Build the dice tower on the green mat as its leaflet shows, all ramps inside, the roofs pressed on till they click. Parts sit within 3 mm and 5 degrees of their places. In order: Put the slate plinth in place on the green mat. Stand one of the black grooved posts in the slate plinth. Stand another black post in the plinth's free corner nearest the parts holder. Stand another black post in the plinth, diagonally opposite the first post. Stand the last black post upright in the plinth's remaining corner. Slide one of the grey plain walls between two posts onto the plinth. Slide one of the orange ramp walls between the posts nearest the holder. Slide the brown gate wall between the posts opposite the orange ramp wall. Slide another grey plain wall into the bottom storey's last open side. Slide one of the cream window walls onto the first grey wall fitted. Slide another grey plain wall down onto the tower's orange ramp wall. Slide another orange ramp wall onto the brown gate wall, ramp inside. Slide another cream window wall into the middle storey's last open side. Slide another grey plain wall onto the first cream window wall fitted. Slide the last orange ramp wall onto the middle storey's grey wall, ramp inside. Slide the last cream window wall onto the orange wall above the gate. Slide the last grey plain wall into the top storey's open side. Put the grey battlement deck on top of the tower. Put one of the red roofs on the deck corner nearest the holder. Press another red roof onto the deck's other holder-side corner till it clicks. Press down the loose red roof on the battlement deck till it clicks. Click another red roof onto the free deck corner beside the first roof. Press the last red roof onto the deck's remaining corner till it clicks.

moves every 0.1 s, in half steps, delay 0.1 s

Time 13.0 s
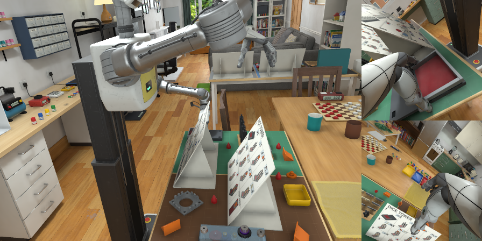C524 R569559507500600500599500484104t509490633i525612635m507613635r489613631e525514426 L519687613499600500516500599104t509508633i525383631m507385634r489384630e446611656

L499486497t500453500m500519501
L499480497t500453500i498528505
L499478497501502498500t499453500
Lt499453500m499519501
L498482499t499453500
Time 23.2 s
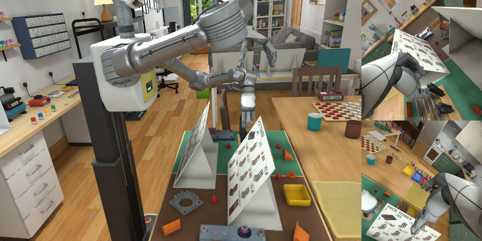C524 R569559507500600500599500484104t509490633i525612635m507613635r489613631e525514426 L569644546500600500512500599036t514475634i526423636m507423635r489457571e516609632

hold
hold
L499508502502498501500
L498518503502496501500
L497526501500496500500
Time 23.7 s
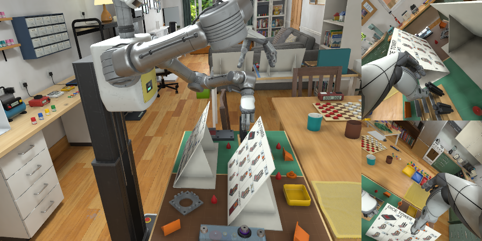C524 R569559507500600500599500484104t509490633i525612635m507613635r489613631e525514426 L569646547499600501511499599036t514476634i526423636m507423635r489457571e515609632

L497532501
L497532498
L497528498
L498516499
hold
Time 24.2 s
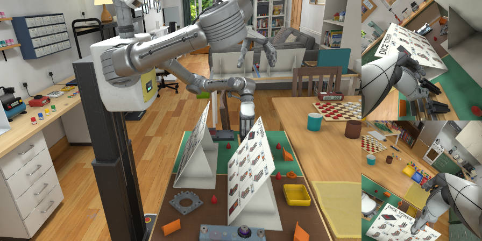C524 R569559507500600500599500484104t509490633i525612635m507613635r489613631e525514426 L569654547499600500510500599036t514476634i526423636m507423635r489457571e513612632

hold
Lt500498500i500503500m500501501
Lt501494500i500506500m500504501
Lt501491500i500509500m500508500
Lt502490500i500506500m500510500
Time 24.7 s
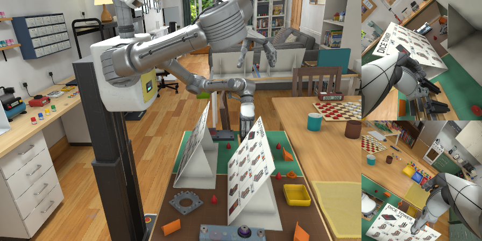C524 R569559507500600500599500484104t509490633i525612635m507613635r489613631e525514426 L569654547500600500510500599025t515470634i526429636m507428636r489457571e513612632

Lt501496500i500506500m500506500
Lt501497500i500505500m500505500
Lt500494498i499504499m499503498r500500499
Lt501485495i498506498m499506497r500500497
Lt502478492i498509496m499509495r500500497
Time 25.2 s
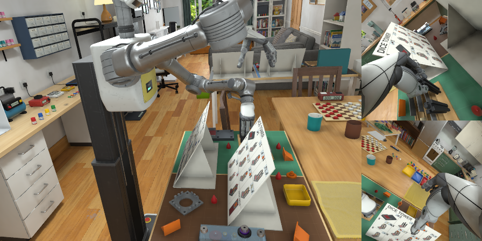C524 R569559507500600500599500484104t509490633i525612635m507613635r489613631e525514426 L569654547500600500510500599016t516465634i525434636m507433635r489457570e513612632

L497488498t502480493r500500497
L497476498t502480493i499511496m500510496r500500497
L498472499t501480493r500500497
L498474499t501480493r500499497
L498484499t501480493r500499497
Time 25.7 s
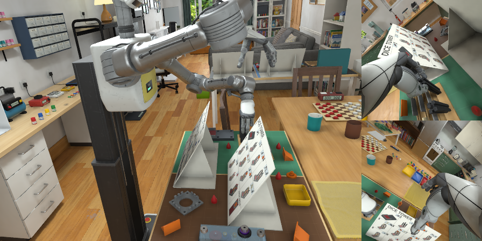C524 R569559507500600500599500484104t509490633i525612635m507613635r489613631e525514426 L569650547500600500510500599014t516464634i526434635m507434635r489456565e514610633

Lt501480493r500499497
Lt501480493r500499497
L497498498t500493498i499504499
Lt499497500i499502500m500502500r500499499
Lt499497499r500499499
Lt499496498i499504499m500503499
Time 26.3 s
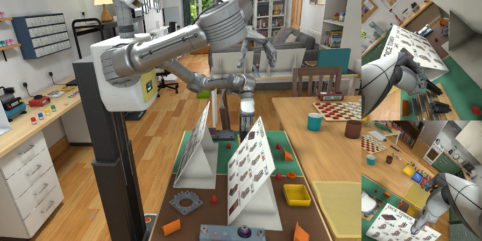C524 R569559507500600500599500484104t509490633i525612635m507613635r489613631e525514426 L569649547500600500510500599000t518454631i525441634m507440633r489454560e514610633

Lt499498500i500503500m500502500
Lt499500500i500501500m500501500
L497498498t499501501
Lt499502501r500500501
Lt499502501i500500501m500500501r500501503
Lt499503501i500498501m500498501r500501503
Lt498509501i501492501m500492501r500502505
Lt497515501i501486501m500485501r500501506
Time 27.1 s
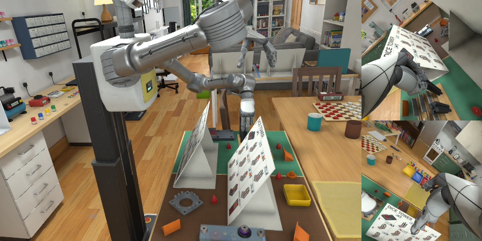C524 R569559507500600500599500484104t509490633i525612635m507613635r489613631e525514426 L569649547500600500510500599007t517461634i525438635m507437635r489455564e514610632

Lt498515500i501485500m500486500r500501506
Li500488500m500491500r500501505
Li500494500
Lt500501500i500499500
Li500501500
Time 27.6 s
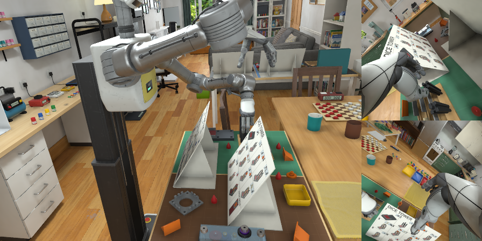C524 R569559507500600500599500484104t509490633i525612635m507613635r489613631e525514426 L569649547500600500510500599037t514475634i526422635m507423635r489457571e514610632

L498490499
L498472499
L497462498
L497464498
hold
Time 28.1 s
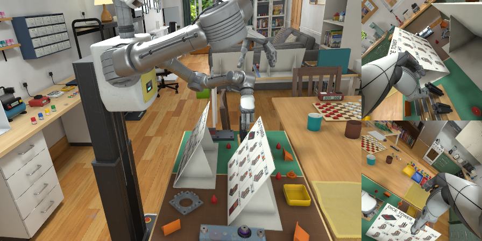C524 R569559507500600500599500484104t509490633i525612635m507613635r489613631e525514426 L569643547500600500510500599036t514475634i526423635m507423635r489457571e516608633

L498502499
L498512499
L498508499
hold
hold
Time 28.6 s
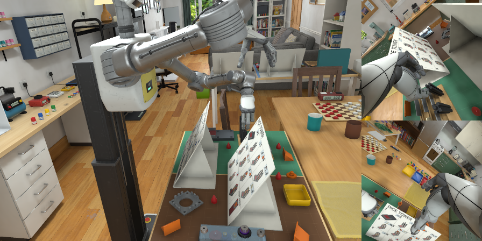C524 R569559507500600500599500484104t509490633i525612635m507613635r489613631e525514426 L569644547500600500510500599036t514475634i526423635m507423635r489457571e515608633

hold
hold
hold
hold
hold
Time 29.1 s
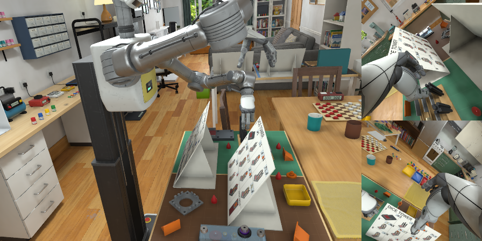C524 R569559507500600500599500484104t509490633i525612635m507613635r489613631e525514426 L569644547500600500510500599036t514475634i526423635m507423635r489457571e515608633

hold
hold
hold
hold
L497506501500498500500
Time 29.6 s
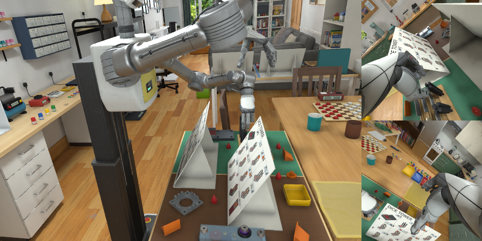C524 R569559507500600500599500484104t509490633i525612635m507613635r489613631e525514426 L569644547500600500510500599036t514475634i526423635m507423635r489457571e515608633

L499514502498496499500
L499518502
L497520501500498500500
L498524499
L498526499
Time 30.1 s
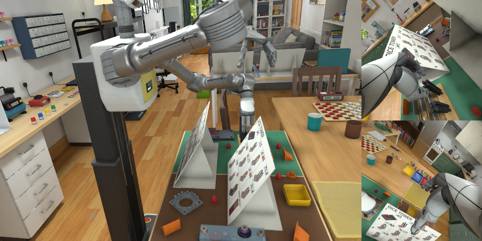C524 R569559507500600500599500484104t509490633i525612635m507613635r489613631e525514426 L569650547499600500508500600036t514475634i526423635m507423635r489457571e513611633

L497526498
L496522500
L496512500
L498502499
hold
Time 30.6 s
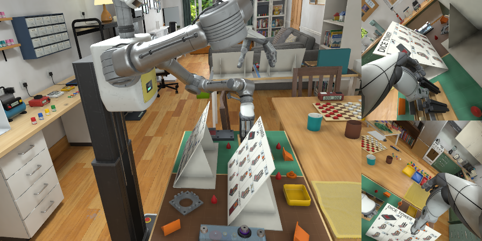C524 R569559507500600500599500484104t509490633i525612635m507613635r489613631e525514426 L569655547500600500508500600036t514475634i526423635m507423635r489457571e512612632

Lt500499500i500502500m500501500
Lt501496500i500505500m500504500
Lt501493500i500508500m500508500
Lt501491500i500510500m500510500
Lt501491500i500505500m500504500
Lt500498500i500505500m500504500
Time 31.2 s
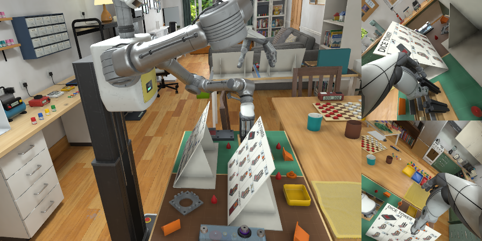C524 R569559507500600500599500484104t509490633i525612635m507613635r489613631e525514426 L569655547500600500508500600019t516467634i526433636m507432635r489457571e512612632

Lt500499499i499503499m500502499
Lt500492497i498507498m500506498r500499498
Lt502482494i498508497m500508497r500500497
Lt502480494i499509497m499508497r500500497
L497496498t502480494i499510497m499509497r500500497e500506493
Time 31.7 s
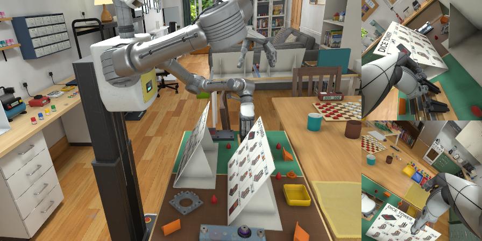C524 R569559507500600500599500484104t509490633i525612635m507613635r489613631e525514426 L569655547500600500508500600015t516466633i525435635m507434635r489457569e512612632

L497486498t501481494r500500497
L498474499t501481494m500509496r500500497
L498472499t501481494r500499497
L498476499t501481494r500499497
L498486499t501481493r500499497
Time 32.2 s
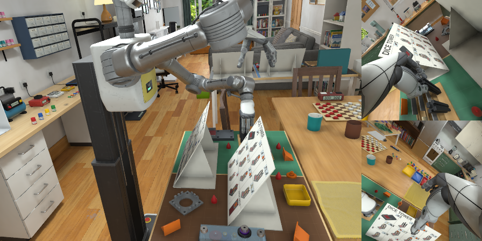C524 R569559507500600500599500484104t509490633i525612635m507613635r489613631e525514426 L569650547500600500508500600015t516465634i526435635m507435635r489456564e513611633

Lt501481493
Lt501481493r500499498
Lt501481494
L494494501t501482494r500498499
L483484511t501482494
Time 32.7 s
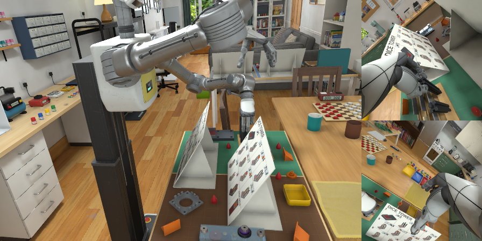C524 R569559507500600500599500484104t509490633i525612635m507613635r489613631e525514426 L569649547500600500508500600014t516465633i526435635m507434635r489454561e513611633

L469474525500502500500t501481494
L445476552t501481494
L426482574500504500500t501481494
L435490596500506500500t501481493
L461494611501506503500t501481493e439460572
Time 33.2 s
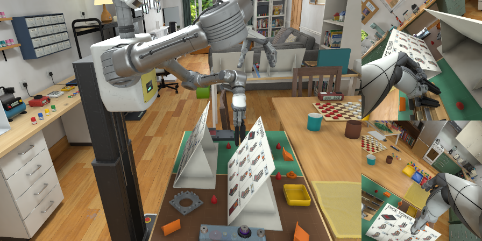C524 R569559507500600500599500484104t509490633i525612635m507613635r489613631e525514426 L557644560501600500510500599015t516465634i526435635m507434635r489453560e500605649

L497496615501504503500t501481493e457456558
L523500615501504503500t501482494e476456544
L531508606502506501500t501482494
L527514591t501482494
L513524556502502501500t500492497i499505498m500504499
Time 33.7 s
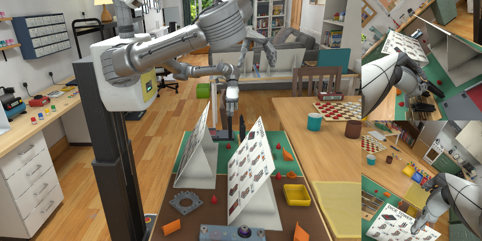C524 R569559507500600500599500484104t509490633i525612635m507613635r489613631e525514426 L559645591500600499515501599000t518453630i525442633m506442631r489453560e492595661

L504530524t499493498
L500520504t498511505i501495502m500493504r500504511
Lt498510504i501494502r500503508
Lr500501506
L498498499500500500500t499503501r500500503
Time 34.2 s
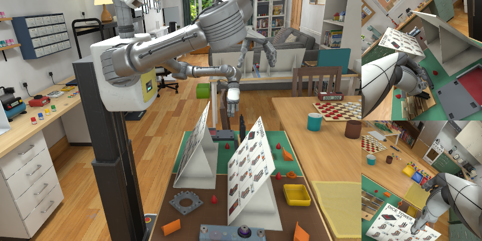C524 R569559507500600500599500484104t509490633i525612635m507613635r489613631e525514426 L560650596499600500515500599008t517461634i525437635m507437635r489456568e491596661

L504492498t499504500i500498500m500497500
L520476491500498500500t499506500i500495500m500494500
L541462484501496498500t499509500i500491500m500491500
L560452477501496498500t498510500i500490500m500490500
L563458476501496498500i500493500
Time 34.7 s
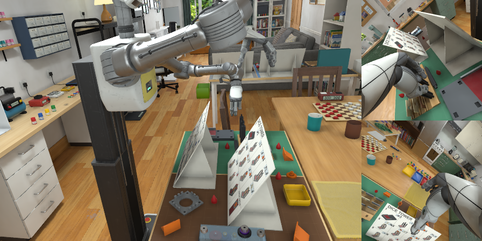C524 R569559507500600500599500484104t509490633i525612635m507613635r489613631e525514426 L567645594500600500514500599025t515470634i526429635m507428635r489456571e499595658

L539490485i500496500
L510518495
L496518500
hold
hold
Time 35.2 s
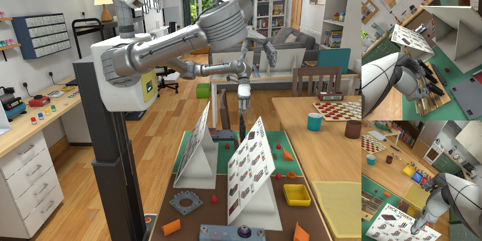C524 R569559507500600500599500484104t509490633i525612635m507613635r489613631e525514426 L574644592500600500512500599035t514475634i526423635m507423635r489456571e503596655

hold
hold
L499504497500498500500
L498512499500496500500
L498518499499496502500
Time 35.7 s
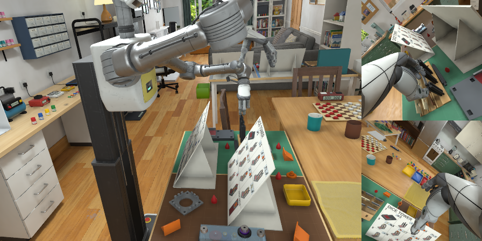C524 R569559507500600500599500484104t509490633i525612635m507613635r489613631e525514426 L574645591500600500511500599035t514475634i526423635m507423635r489456571e503596655

L498520499500496500500
L498524499
L497526498
L498526496
L497520498
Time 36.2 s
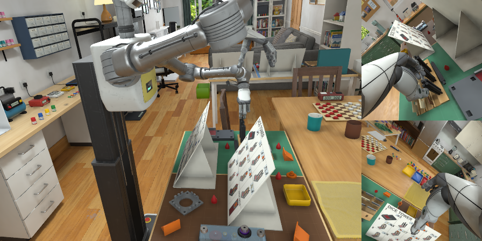C524 R569559507500600500599500484104t509490633i525612635m507613635r489613631e525514426 L575652591500600500509500600035t514475634i526423635m507423635r489456571e502600653

L498510499
L498502499500500500500
hold
Lt500498500i500501500m500501500
Lt501495500i500505500m500505500
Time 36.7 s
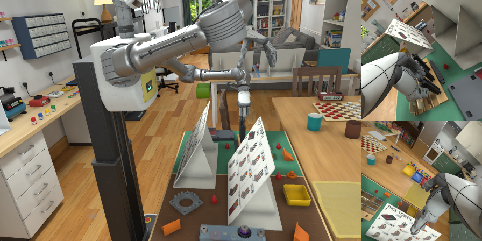C524 R569559507500600500599500484104t509490633i525612635m507613635r489613631e525514426 L575654591499600500509500600035t514475634i526423635m507424635r489456571e502600652

Lt501492500i500508500m500508500
Lt502490500i500510500m500510500
Lt500499500i500501500m500501500
Lt500493498i499503499m500503499r500500499
Lt501485495i499506498m500506497r500500497
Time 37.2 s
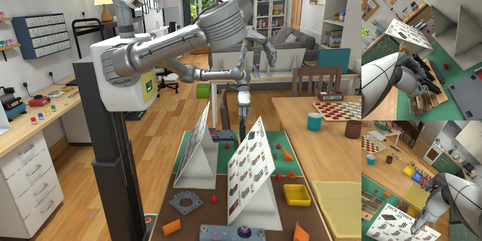C524 R569559507500600500599500484104t509490633i525612635m507613635r489613631e525514426 L575654591500600500509500600019t516466634i525431635m507431635r489456571e502600652

Lt502480493i499511497m500510496
L497496498t501482494m500510496r500500497
L497484498t501483494r500500497
L498474499t501483494r500500497
L498472499t501482494i498508497r500500497
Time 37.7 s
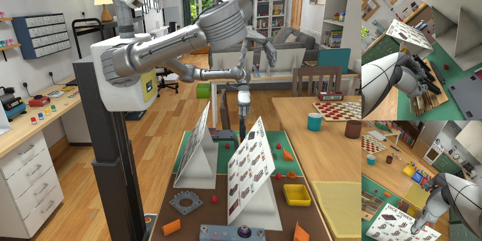C524 R569559507500600500599500484104t509490633i525612635m507613635r489613631e525514426 L575652591500600500509500600015t516464633i526434635m507433635r489456566e502599653

L498476499t501482494r500499497
L497484498t501482494r500499497
Lt501482494r500499497
Lt501482494r500499498
Lt501482494r500499499
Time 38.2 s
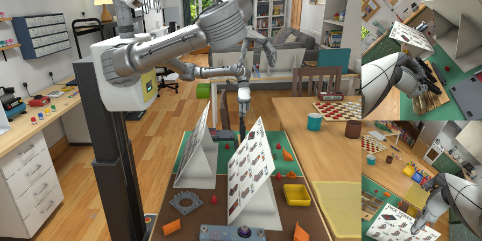C524 R569559507500600500599500484104t509490633i525612635m507613635r489613631e525514426 L575649591500600500509500600015t516464633i525434635m507433635r489455561e502598654

L496496502t501482494r500498499
L491486513t501483494
L484474532500502500500t501483494
L469476566t501482494
L456486593497504501500t501482494
L455498595t501483494
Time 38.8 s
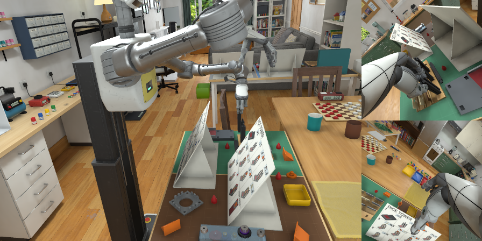C524 R569559507500600500599500484104t509490633i525612635m507613635r489613631e525514426 L570645602500600499510501599015t516464633i525434635m507433635r489453560e494592662

L463506579t501483494
L479520544500502500500t501482494
L493530515t501482494
L498522499t501482494
L498506499502500501500t501483494
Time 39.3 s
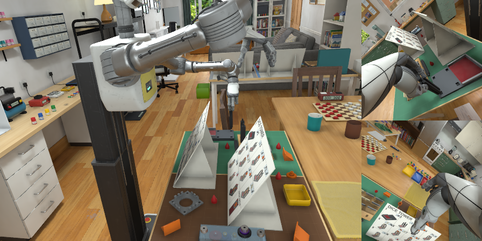C524 R569559507500600500599500484104t509490633i525612635m507613635r489613631e525514426 L564650616500600498512502599015t516464633i525434635m507433635r489453560e488591665

L497498498t501483494
Lt501482494
Lt501482494i499508498
L497500498t501483494
L497502498t501483494
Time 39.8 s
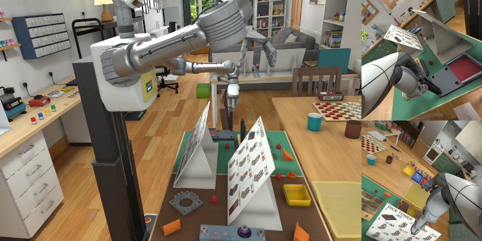C524 R569559507500600500599500484104t509490633i525612635m507613635r489613631e525514426 L564650616500600498512502599015t516464633i525433635m507433635r489453560e488591665

L497504498t501483494
L495506497t501483494
L495508497t501483494
L497508498t501483494
L498506499t501483494
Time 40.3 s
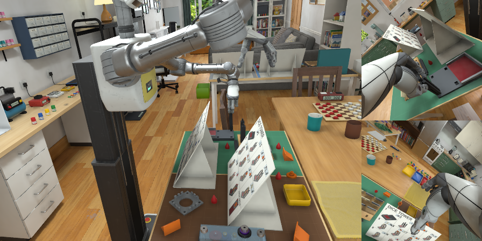C524 R569559507500600500599500484104t509490633i525612635m507613635r489613631e525514426 L564652616499600498512502599015t516464633i525434635m507433635r489453560e488592664

L498500499t501483494
Lt501483494
Lt501483494
Lt501483494
L498502499t501483494
L498506499t501483494
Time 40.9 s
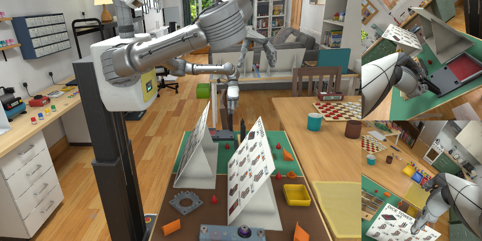C524 R569559507500600500599500484104t509490633i525612635m507613635r489613631e525514426 L564653616499600498512502599015t516464633i525434635m507433635r489453560e488592664

L498506499t501483494
L497506498t501483494
Lt501483494
Lt500487496i499506498m499507497
Lt500496499i500502499m500502499
Lt500501500i500499500m500499500
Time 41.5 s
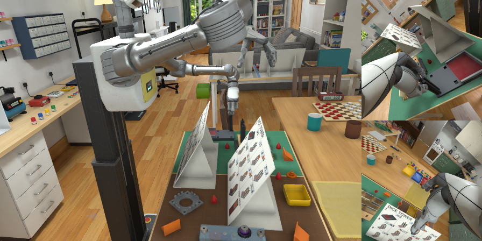C524 R569559507500600500599500484104t509490633i525612635m507613635r489613631e525514426 L564655616499600498512502599018t516466633i525432635m507431635r489453560e488593664

hold
Li500499500m500499500
Lt500501500i500499500m500499500
Lt500503500i500497500m500497500
L498498499t499506500i500495500m500495500r500501503
Lm500496500r500503507
Lr500503507
L497494498i500499500r500502506
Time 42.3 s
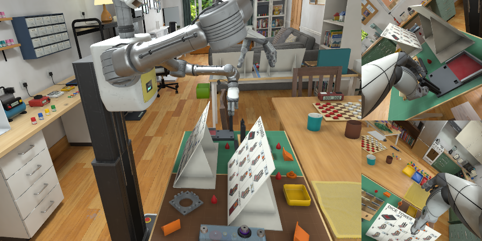C524 R569559507500600500599500484104t509490633i525612635m507613635r489613631e525514426 L564655616499600498512502599029t515471633i525427635m507426635r489455565e488593664

L497474498t500501500r500501504
L498450496t499503500i500497500m500498500r500500503
L504436476
L508434451
L515444422502500501500
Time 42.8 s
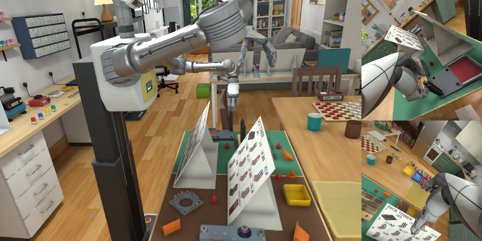C524 R569559507500600500599500484104t509490633i525612635m507613635r489613631e525514426 L564645612500600499512501599034t515474633i525424635m507424635r489457571e490589665

L520460399
L522478388
L522492388499500497500
L520504396
L516514413
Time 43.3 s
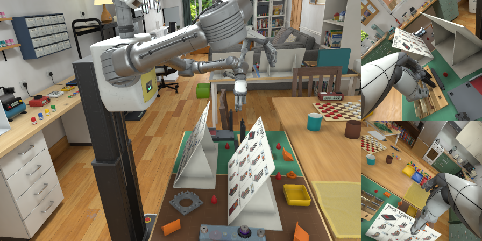C524 R569559507500600500599500484104t509490633i525612635m507613635r489613631e525514426 L571638585500600500512500599035t515475633i525424635m507424635r489456571e505595654

L508524448
L500528481
L497520498501500498500
hold
hold
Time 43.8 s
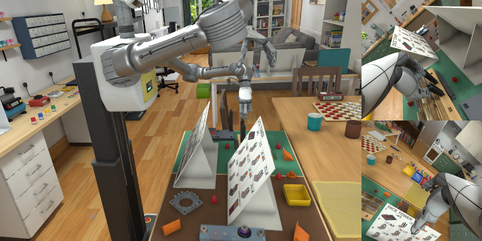C524 R569559507500600500599500484104t509490633i525612635m507613635r489613631e525514426 L572644576500600500512500599035t515475633i525424635m507424635r489456571e507599650

hold
L498504499500498500500
L497512501498496499500
L497518501498496499500
L497520501500496500500
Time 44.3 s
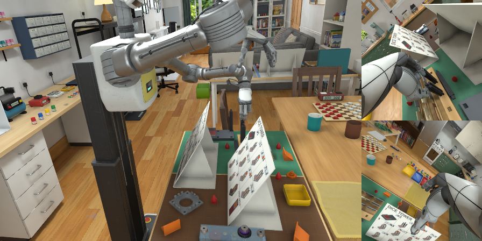C524 R569559507500600500599500484104t509490633i525612635m507613635r489613631e525514426 L572646576500600500511500599035t515475633i525424635m507424635r489456571e506600650

L498524499
L498528499
L498526499
L497520498
L497510498
